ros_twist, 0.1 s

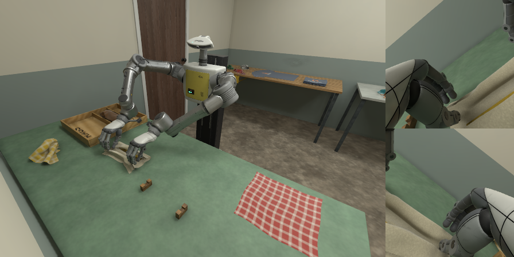R 853 -25 856, 40 7 -91, 90 15 40, 22, tips 15 32 134, 25 70 135, 7 70 135, -11 70 131. L 836 160 856, 40 0 -92, -92 0 -40, 22, tips 15 -32 134, 25 -70 135, 7 -70 135, -12 -70 131. Base. Camera 1196 766 1410, -70 -52 -50, -61 79 3

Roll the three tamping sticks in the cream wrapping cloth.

right_twist: {linear: {x: -0.059, y: 0.017, z: 0.048}, angular: {x: -0.09, y: 0.39, z: 0.27}}
right_gripper: {position: 0.020}
right_thumb: {thumb_x: 0.004, thumb_y: 0.025, thumb_z: 0.000}
right_index: {index_x: 0.000, index_y: -0.011, index_z: 0.000}
right_middle: {middle_x: 0.000, middle_y: -0.010, middle_z: 0.000}
right_ring: {ring_x: 0.000, ring_y: -0.021, ring_z: 0.000}
left_twist: {linear: {x: -0.061, y: -0.022, z: 0.054}, angular: {x: 0.00, y: 0.37, z: -0.35}}
left_gripper: {position: 0.020}
left_thumb: {thumb_x: 0.005, thumb_y: -0.019, thumb_z: 0.001}
left_index: {index_x: 0.000, index_y: 0.000, index_z: 0.000}
left_middle: {middle_x: 0.000, middle_y: 0.021, middle_z: 0.000}
left_ring: {ring_x: 0.000, ring_y: 0.020, ring_z: 0.000}
cmd_vel: {linear: {x: 0.000, y: 0.000}, angular: {z: 0.00}}
